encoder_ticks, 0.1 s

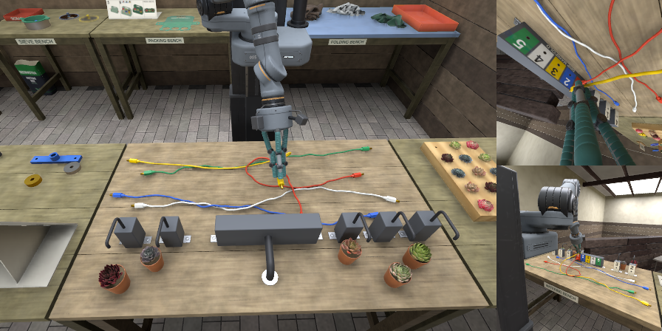R joints 92 -117 58 96 -134 12 -120, 572 43 147, 54 10 -84, -84 0 -54, 13. Torso joints 911. Base. Camera 1082 -66 719, -69 2 -72, 3 100 0
3089,718,2713,3142,524,2187,678,13,911,0,0,2048

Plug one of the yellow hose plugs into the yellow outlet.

3106,726,2789,3112,439,2275,702,0,910,0,0,2048
